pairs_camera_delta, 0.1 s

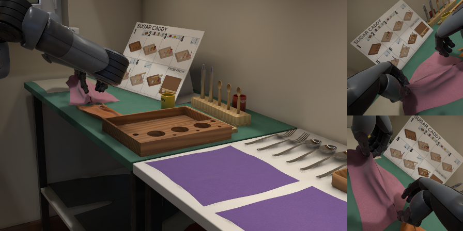R -301 -100 1737, 0 96 29, 77 -19 62, 32, tips 17 22 123, 26 71 125, 6 71 124, -15 71 121. L -377 -174 1881, -2 96 29, -93 9 -37, 0, tips 18 -43 122, 25 -58 123, 6 -51 125, -13 -51 121. Base. Camera 1264, 2 -96 -29

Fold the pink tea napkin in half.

R: position x=+0 y=-2 z=+0 grip=+9 thumb thumb_x=+0 thumb_y=-6 thumb_z=+0 index index_x=+1 index_y=+6 index_z=+0 middle middle_x=+0 middle_y=+6 middle_z=+0 ring ring_x=-1 ring_y=+6 ring_z=+0 | L: position x=+0 y=-7 z=-2 grip=+1 thumb thumb_x=+4 thumb_y=-33 thumb_z=-19 index index_x=-1 index_y=+15 index_z=-7 middle middle_x=+0 middle_y=+13 middle_z=-6 ring ring_x=+0 ring_y=+0 ring_z=+0 | base forward=+0 left=+0 turn_left=+0.0
